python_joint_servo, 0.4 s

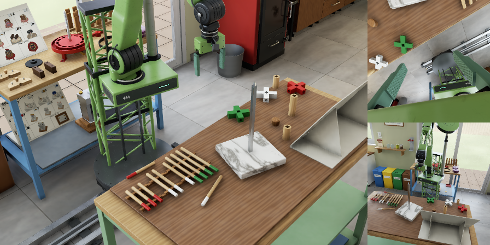R joints -16 13 120 0 47 16, 602 155 1110, 0 0 -100, 0 -100 0, 104. Torso joints 588. Base. Camera 1951 -662 1972, -73 37 -58, 48 88 -4
arm.servo_j([-0.279, 0.219, 2.103, 0.000, 0.820, 0.279])
arm.gripper.move(0.104)
torso.move(0.588)
base.move(0.000, 0.000, 0.000)

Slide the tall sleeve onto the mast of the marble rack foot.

base.move(-0.026, 0.091, -0.031)
